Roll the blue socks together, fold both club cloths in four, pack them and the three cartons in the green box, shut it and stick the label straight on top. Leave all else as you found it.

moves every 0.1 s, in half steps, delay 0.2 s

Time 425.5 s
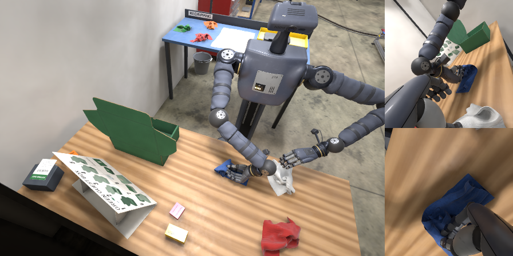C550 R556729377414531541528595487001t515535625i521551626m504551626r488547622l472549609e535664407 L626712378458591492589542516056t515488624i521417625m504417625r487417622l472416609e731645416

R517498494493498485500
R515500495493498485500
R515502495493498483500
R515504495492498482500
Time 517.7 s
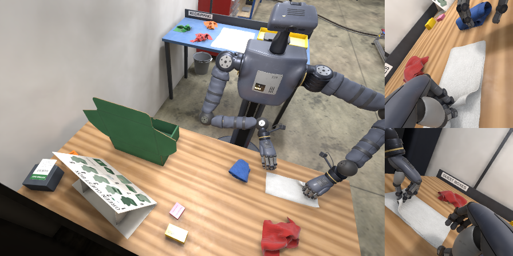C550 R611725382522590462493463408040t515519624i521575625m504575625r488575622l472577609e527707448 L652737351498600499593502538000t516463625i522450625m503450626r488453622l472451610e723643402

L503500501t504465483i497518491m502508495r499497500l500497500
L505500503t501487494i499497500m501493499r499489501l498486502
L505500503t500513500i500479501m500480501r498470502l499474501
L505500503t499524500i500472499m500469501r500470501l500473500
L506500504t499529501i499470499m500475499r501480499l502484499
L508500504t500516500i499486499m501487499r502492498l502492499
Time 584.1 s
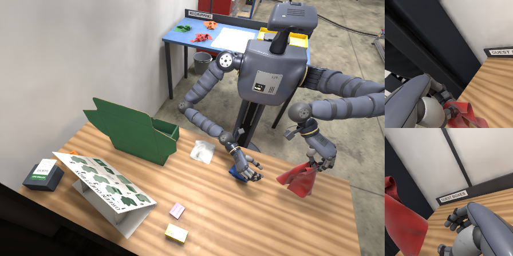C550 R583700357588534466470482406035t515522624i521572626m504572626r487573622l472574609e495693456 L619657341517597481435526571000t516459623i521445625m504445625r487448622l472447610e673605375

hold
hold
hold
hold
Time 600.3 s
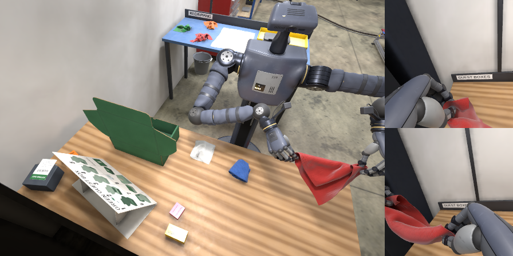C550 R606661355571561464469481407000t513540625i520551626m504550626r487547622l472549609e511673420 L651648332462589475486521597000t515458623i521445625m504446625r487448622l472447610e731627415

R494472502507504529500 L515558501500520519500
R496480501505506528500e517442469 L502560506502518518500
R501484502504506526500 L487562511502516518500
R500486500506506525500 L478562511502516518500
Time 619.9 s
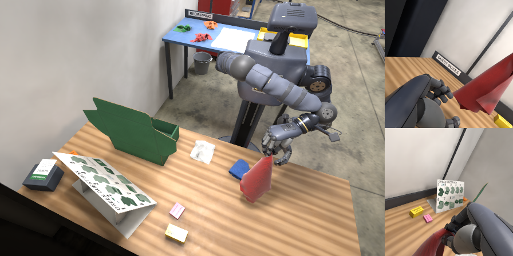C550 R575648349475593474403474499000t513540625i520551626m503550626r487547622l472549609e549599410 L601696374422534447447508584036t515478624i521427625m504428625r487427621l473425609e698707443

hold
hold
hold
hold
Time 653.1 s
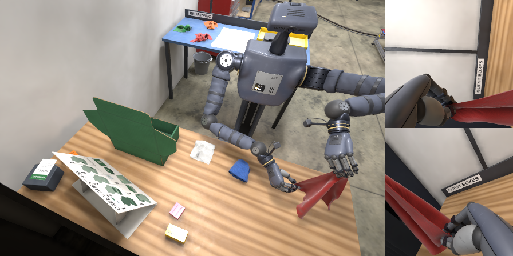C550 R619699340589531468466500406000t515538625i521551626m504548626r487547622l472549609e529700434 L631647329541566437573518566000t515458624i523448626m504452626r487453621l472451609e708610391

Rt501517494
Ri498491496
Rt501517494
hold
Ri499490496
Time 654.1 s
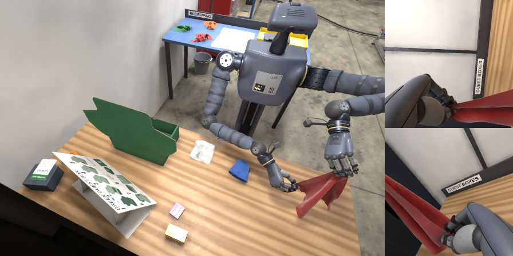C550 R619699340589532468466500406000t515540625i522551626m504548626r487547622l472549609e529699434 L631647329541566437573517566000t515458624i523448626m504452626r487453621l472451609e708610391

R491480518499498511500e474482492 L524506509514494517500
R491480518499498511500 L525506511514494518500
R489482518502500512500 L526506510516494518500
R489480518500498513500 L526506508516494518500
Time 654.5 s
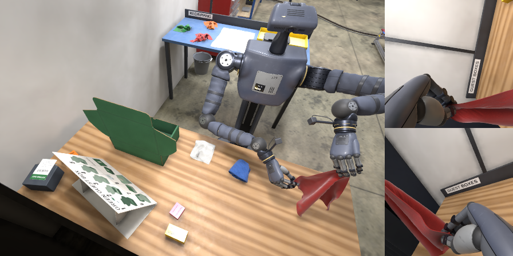C550 R617695343587538468467497406000t515540625i522551626m504548626r487547622l472549609e524696433 L636649331535576446568519571000t515458624i522448626m504452626r487453621l472451609e714614396

R489480518500498513500 L526506508514494518500
R491480518502500512500 L526506508514494518500
R491480518502500512500 L526506508516494516500
R491480518500498513500 L526508508516494516500
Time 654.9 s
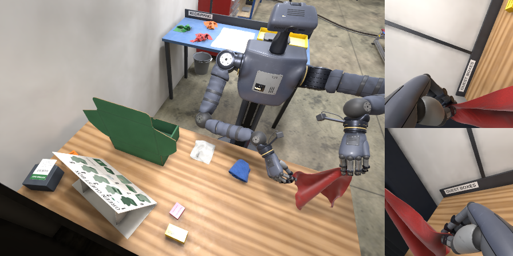C550 R614691347583547469468495406000t515540625i522551626m504548626r487547622l472549609e520693431 L641650334526586457562520576000t515458624i522448626m504452626r487453621l472451609e720619401

R491480518500498513500 L526508508514494518500
R492480520500498513500 L525510511514494518500
R493476519500498513500e485478486 L525514513514494518500
R496474520500500513500e488476483 L523518514512494519500
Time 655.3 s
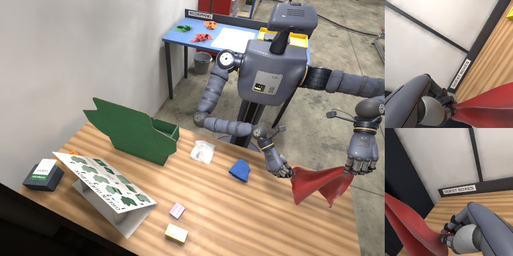C550 R612687351578554470469492405000t515540625i522551626m504548626r487547622l472549609e517690429 L646653336515594468555519581000t515459624i522448626m504452626r487453621l472451609e725623407

R496472520500500513500 L522520516511494520500
R498472520500500513500 L521522519511494522500
R498470520500500513500 L523522518511494522500
R498470520500500513500 L522522516511496520500
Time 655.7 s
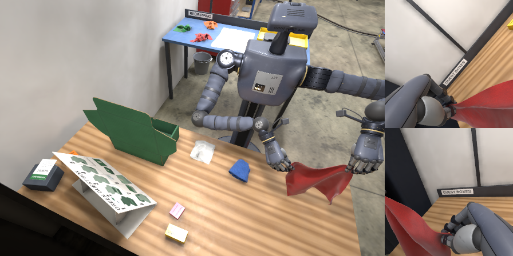C550 R611682356573562470470489405000t515540625i522551626m504548626r487547622l472549609e515685426 L651657340502597477549519585000t515459624i522448626m504453626r487453621l472451609e730630414

R498470520500500513500 L522524516511496520500
R498470520500500515500 L523524518511494522500
R498470520500500515500 L521524519511494522500
R500470519500500513500e503468478 L521524519511496522500
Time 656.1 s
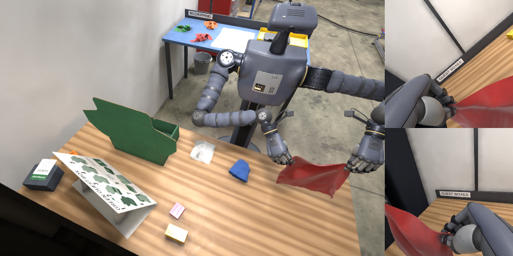C550 R610676360566569469471486405000t515540625i522551626m504548626r487547622l472549609e516680421 L655662344487598485542519589000t515459624i522449626m504453626r487453621l472451609e734636423

R500474519502500512500 L520522517510496518500
R498480513501500510500 L516516512507496515500i498510496e505528530
R499486509500498506500 L509510508505498509500e504520518
hold
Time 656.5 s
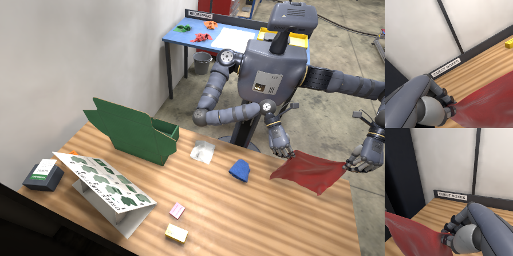C550 R610670364559575470472483405000t515540625i522552626m504548626r487547622l472549609e517674417 L659667348473596492536518591000t515459624i522449626m504453626r487453621l472451609e736642431

L500502500
hold
hold
hold
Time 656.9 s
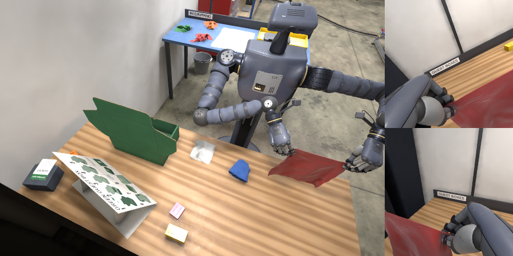C550 R609669365558576470473483405000t515540625i522552626m504548626r487547622l472549609e517673417 L660668348470595493535518592000t515458624i522448626m504452626r487453621l472451609e736643432

hold
hold
hold
hold
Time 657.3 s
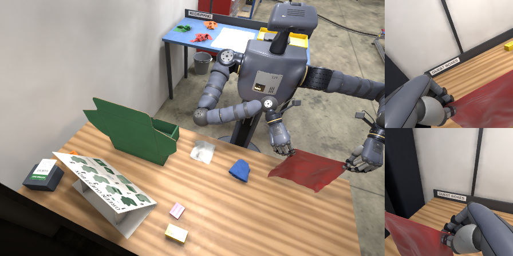C550 R610669365558576470474483405000t515540625i522552626m504548626r487547622l472549609e517673417 L660668348470595493535518592000t515458624i522448626m504452626r487453621l472451609e736643432

hold
hold
hold
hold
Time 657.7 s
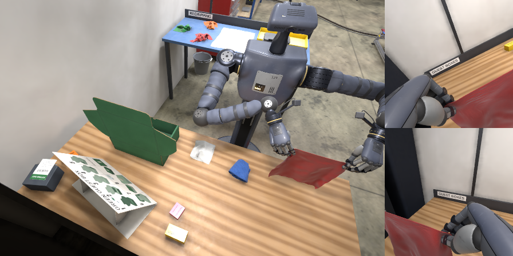C550 R610669365558576470473483405000t515540625i522552626m504548626r487547622l472549609e517673417 L660668348470595493535518592000t515458624i522448626m504452626r487453621l472451609e736643432

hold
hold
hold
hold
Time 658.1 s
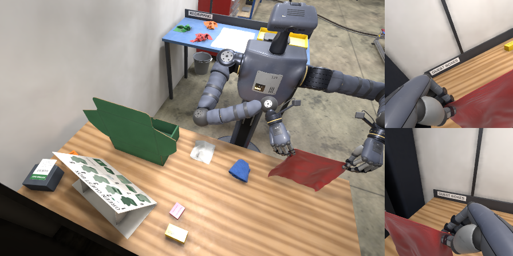C550 R609669365558576470473483405000t515540625i522552626m504548626r487547622l472549609e517673417 L660668348470595493535518592000t515458624i522448626m504452626r487453621l472451609e736643432

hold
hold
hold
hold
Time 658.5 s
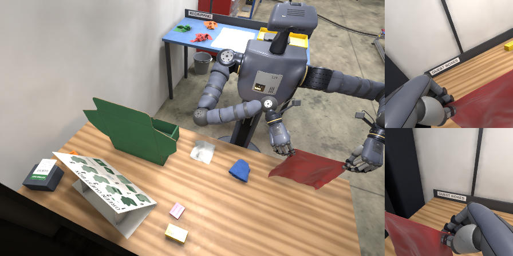C550 R609669365558576470473483405000t515540625i522552626m504548626r487547622l472549609e517673417 L660668348470595493535518592000t515458624i522448626m504452626r487453621l472451609e736643432

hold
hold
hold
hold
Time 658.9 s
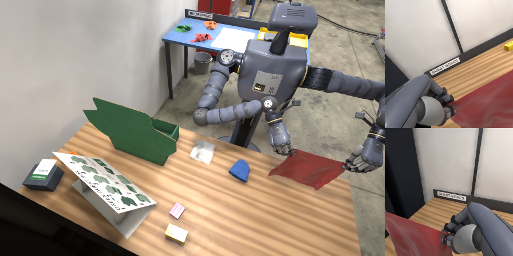C550 R609669365558576470473483405000t515540625i522552626m504548626r487547622l472549609e517673417 L660668348470595493535518592000t515458624i522448626m504452626r487453621l472451609e736643432

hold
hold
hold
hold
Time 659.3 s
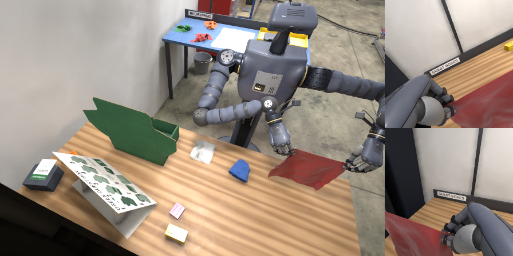C550 R609669365558576470473483405000t515540625i522552626m504548626r487547622l472549609e517673417 L660668348470595493535518592000t515458624i522448626m504452626r487453621l472451609e736643432

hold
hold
R502504506 L502506506
R506510513 L506512513
R511518520500498500500 L512518519
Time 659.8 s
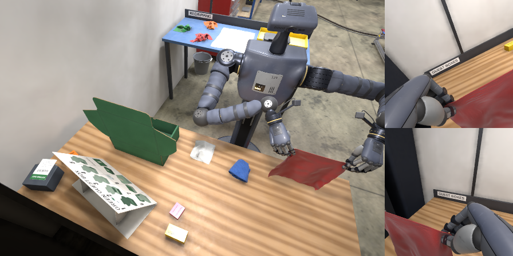C550 R610669365558576470474483405000t515540625i522552626m504548626r487547622l472549609e517673417 L660669349470595493535518592000t515458624i522448626m504452626r487453621l472451609e736643433

R514522525500496500500 L514520525
R515524527500496500500 L515524527
R514524525500496500500 L514524525
R514526525500496500500 L512524525
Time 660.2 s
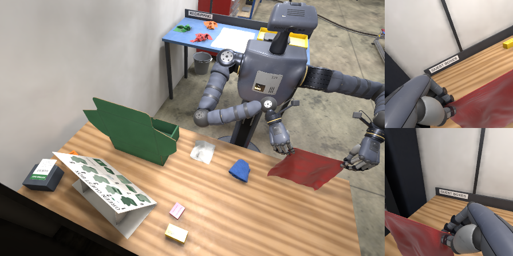C550 R613674370558576471476483405000t515540625i522552626m504548626r487547622l472549609e518677419 L663673354470595493535518592000t515458624i522448626m504452626r487453621l472451609e737647440

R512524524 L512526524
R503526510501498502500e496506506 L505526509
R493524492503498503500 L495524491502500499500
R486522477504500505500 L486520477
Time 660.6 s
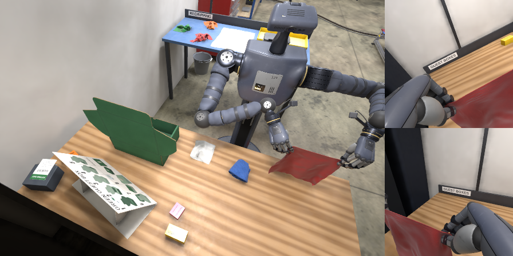C550 R615679375558576472478482404000t515540625i522552626m504548626r487547622l472549609e518680420 L665679358470595493535518592000t515458624i522448626m504452626r487453621l472451609e737650446

R482518470504502507500 L480520471502500499500
R482516470504500507500 L480518471502500499500
R483516472504500507500 L483516472502500499500
R481516473502502508500 L483516472
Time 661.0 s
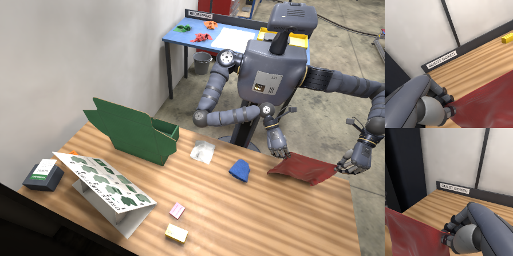C550 R612684369555580475478485404000t515540625i522552626m504548626r487547622l472549609e516679421 L662683352470595495535516592000t515458624i522448626m504452626r487453621l472451609e737646438

R483516472502502506500 L481518473502500499500
R483518472504502505500e491490499 L483518472
R483522472504502505500 L483520472
R486524475502500506500 L486524475502498499500
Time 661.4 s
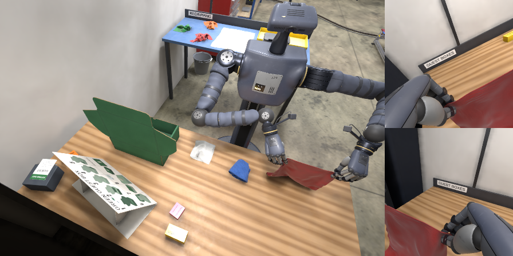C550 R608687363551583476478486404000t515540625i522552626m504548626r487547622l472549609e515678421 L658687347471596496536514592000t515458624i522448626m504452626r487453621l472451609e736642431

R489528478502500506500 L489528478
R489528478502500506500 L489528478
R488528476502500506500 L486528477500500500500
R488526476501502504500 L486528477
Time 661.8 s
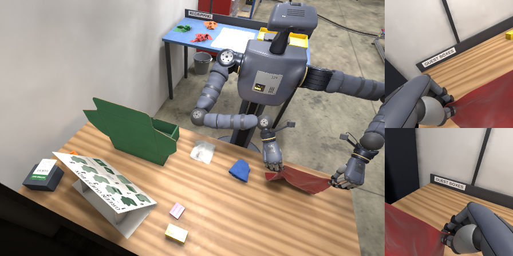C550 R605694357547586478478487403000t515540625i522552626m504548626r487547622l472549609e514677421 L655693341471596497535513593000t515458624i522448626m504452626r487453621l472451609e733637421

R486528477503502503500 L488528476
R488528476504500505500 L488528476502500499500
R489528478502500506500 L489528478
R489526478501500504500e501496496 L488526476
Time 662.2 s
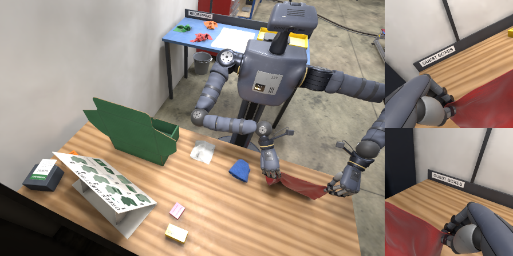C550 R602700352544588480478488403000t515540625i522552626m504548626r487547622l472549609e514678421 L652700335471596498535512593000t515458624i522448626m504452626r487453621l472451609e730634413

R489528478501502504500e501496496 L488526476
R488526476502502506500 L488526476
R488526476502500506500 L487528479502500499500
R488528476502500506500 L487528479
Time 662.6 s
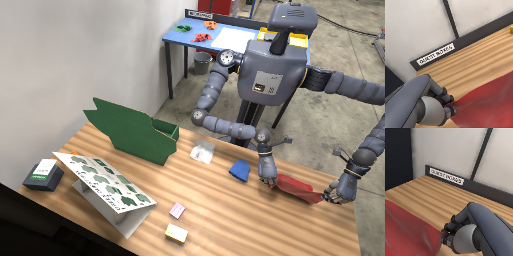C550 R599707347540589480478489403000t515540625i522552626m504548626r487547622l472549609e515677420 L650706330472596499535512593000t515458624i522448626m504452626r487453621l472451609e726633405

R489528478504502505500 L488528476
R489528478 L488528476
R488528476501500504500 L488526476
R486528477502500506500 L488526476501500497500
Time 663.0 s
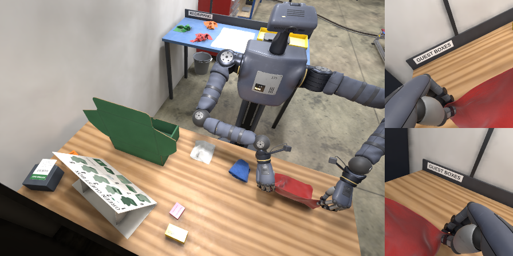C550 R597713342537591482478490403000t515540625i522552626m504548626r487547622l472549609e517678420 L647712325472596500536511593000t515458624i522448626m504452626r487453621l472451609e720634398

R488526476502500506500 L488528476
R488526476502502506500 L488528476
R489526478502502506500e508498498 L489526478e481520481
R491522484e507496496 L492520482e486522488
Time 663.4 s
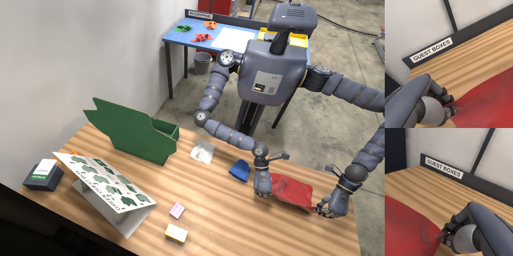C550 R594719336533593484478491403000t515540625i522552626m504548626r487547622l472549609e519678419 L644719320473596501536510593000t515458624i522448626m504452626r487453621l472451609e715635392

R494514489501500502500 L494516489502498499500e488516489
R498508494 L496508495e494510496
R499502498 Le497504497
hold
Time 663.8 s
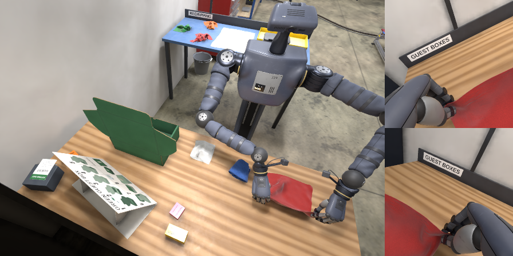C550 R592723334531594484478491403000t515540625i522552626m504548626r487547622l472549609e520677418 L642722317473596501535509593000t515458624i522448626m504452626r487453621l472451609e712639389

L500498500
hold
hold
R501488502 L501488502498500501500
R501474504497500499500 L503474503
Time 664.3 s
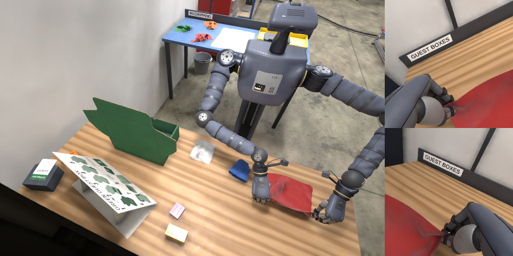C550 R592723334531594484478491403000t515540625i522552626m504548626r487547622l472549609e520678418 L643722317473596501535509593000t515458624i522448626m504452626r487453621l472451609e712639389

R501460508497500497500 L504460507498500501500
R501450510497500497500 L503450510496500501500
R503446510497498497500 L503444510
R501446508497498497500 L503446510498500501500
